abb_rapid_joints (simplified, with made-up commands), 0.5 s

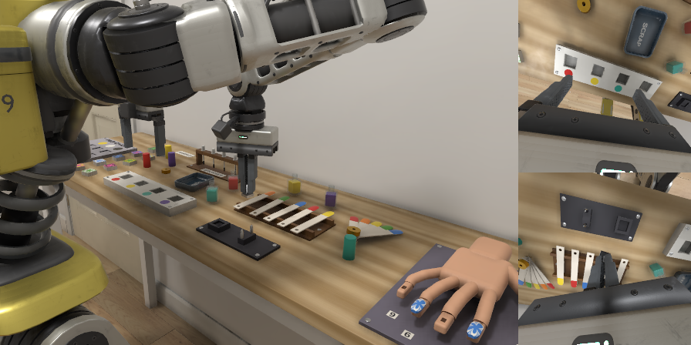R joints 107 35 -120 124 90 -66 66, 341 -120 90, 1 0 -100, -32 95 -1, 4. L joints 85 58 -91 128 -95 88 -110, 341 199 118, 0 0 -100, 0 -100 0, 110. Torso joints 401. Base. Camera -247 -576 377, 76 56 -33, 59 -81 1
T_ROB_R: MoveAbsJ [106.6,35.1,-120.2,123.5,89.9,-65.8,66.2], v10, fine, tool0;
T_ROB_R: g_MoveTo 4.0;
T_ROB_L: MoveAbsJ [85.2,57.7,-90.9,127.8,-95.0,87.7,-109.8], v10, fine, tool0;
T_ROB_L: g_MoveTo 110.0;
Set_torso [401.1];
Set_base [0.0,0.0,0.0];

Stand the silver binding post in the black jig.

T_ROB_R: MoveAbsJ [100.8,26.1,-122.0,126.9,81.3,-62.4,76.3], v150, fine, tool0;
T_ROB_R: g_MoveTo 0.3;
T_ROB_L: MoveAbsJ [85.2,57.8,-90.9,127.9,-95.1,87.6,-109.8], v10, fine, tool0;
